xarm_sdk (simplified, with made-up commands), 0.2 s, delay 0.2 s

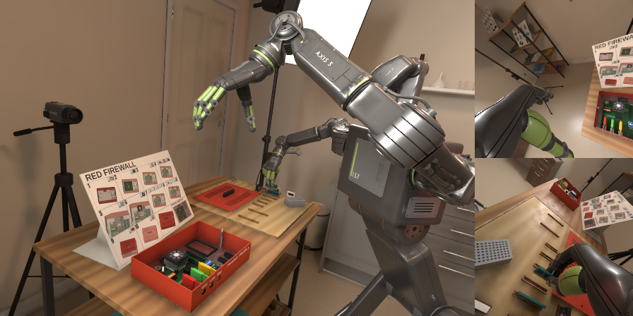R 156 -594 90, 1 1 -100, 70 71 2, 0, tips 15 41 124, 23 55 125, 6 55 125, -10 42 56, -22 42 51. L 578 119 478, 0 0 -100, -100 0 0, 96, tips 15 12 123, 21 -106 124, 4 -106 125, -13 -107 122, -28 -104 102. Base. Camera 708 723 568, -25 -93 -25, -97 23 11
right.set_servo_cartesian([156.3, -593.6, 89.8, 179.1, 0.1, 135.4])
right.set_gripper_position(0)
right.move_thumb(14.9, 41.0, 124.2)
right.move_index(23.3, 55.2, 125.4)
right.move_middle(5.9, 55.0, 125.1)
right.move_ring(-10.1, 42.2, 56.0)
right.move_little(-22.1, 42.2, 50.8)
left.set_servo_cartesian([577.8, 119.3, 478.4, 179.9, 0.1, -90.0])
left.set_gripper_position(850)
left.move_thumb(15.1, 12.0, 123.1)
left.move_index(21.1, -105.6, 124.2)
left.move_middle(4.0, -106.2, 125.3)
left.move_ring(-12.5, -106.9, 121.5)
left.move_little(-28.1, -104.4, 102.2)
base.move(0.0, 0.0, 0.0)

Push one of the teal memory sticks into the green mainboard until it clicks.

right.set_servo_cartesian([194.8, -548.1, 142.2, 178.7, 0.2, 136.0])
right.move_thumb(16.2, 56.2, 118.2)
right.move_index(21.7, 47.6, 122.5)
right.move_middle(5.5, 47.5, 121.6)
right.move_ring(-10.6, 41.7, 56.6)
right.move_little(-21.6, 41.8, 51.1)
left.set_servo_cartesian([577.4, 119.8, 478.7, 179.9, 0.1, -90.0])
